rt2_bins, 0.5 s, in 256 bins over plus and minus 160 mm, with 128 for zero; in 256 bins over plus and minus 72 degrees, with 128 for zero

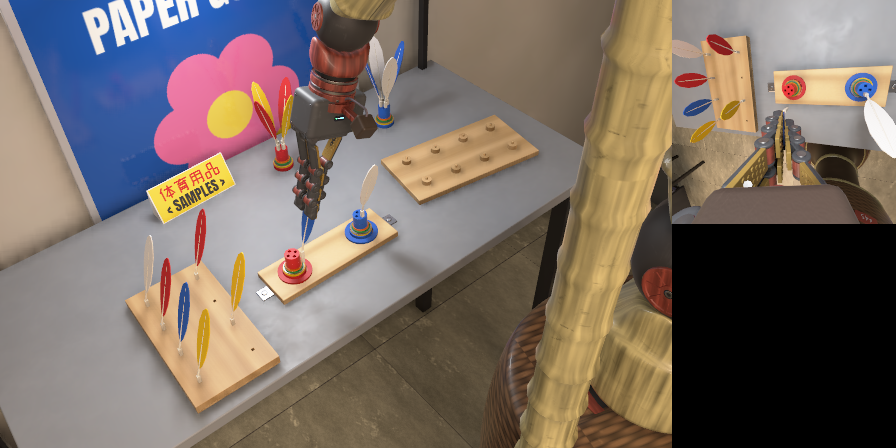R 474 264 176, -9 30 -95, 28 -91 -31, 0. Base. Camera -275 441 873, 69 -20 -70, -34 -94 -7

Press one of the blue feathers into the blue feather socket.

0 179 48 141 128 128 129 255 128 128 128
